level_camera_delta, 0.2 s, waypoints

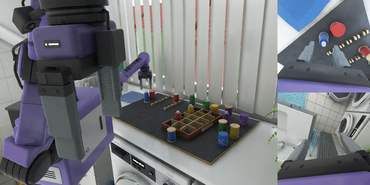R -66 128 255, 0 100 0, 32 0 95, 94. L 15 501 1529, 0 100 0, 100 0 -7, 56. Base. Camera 622, -2 33 94, 100 7 0

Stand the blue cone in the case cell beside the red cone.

R500500500 L501534499 B500500500
